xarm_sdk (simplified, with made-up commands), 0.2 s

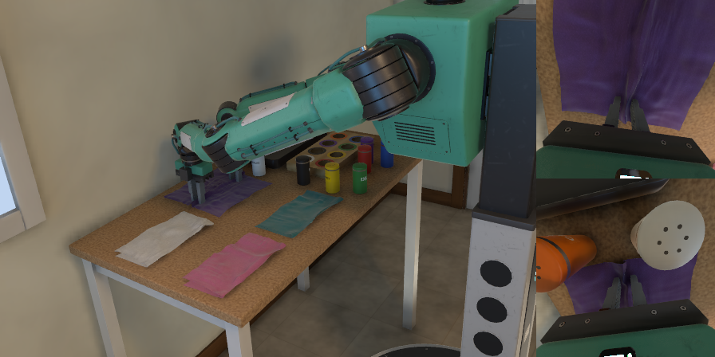R 739 -85 13, 0 0 -100, -100 1 0, 19. L 744 88 13, 0 1 -100, -100 0 0, 19. Base. Camera -359 1152 779, 56 -71 -43, -81 -58 -8
right.set_servo_cartesian([738.6, -84.6, 13.2, 180.0, 0.2, -90.7])
right.set_gripper_position(146)
left.set_servo_cartesian([744.3, 87.9, 13.1, -180.0, 0.3, -90.2])
left.set_gripper_position(147)
base.move(0.0, 0.0, 0.0)

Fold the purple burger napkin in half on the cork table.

right.set_servo_cartesian([738.9, -84.9, 11.8, 179.9, 0.2, -90.8])
right.set_gripper_position(107)
left.set_servo_cartesian([743.8, 87.9, 10.7, -180.5, 0.6, -90.4])
left.set_gripper_position(109)
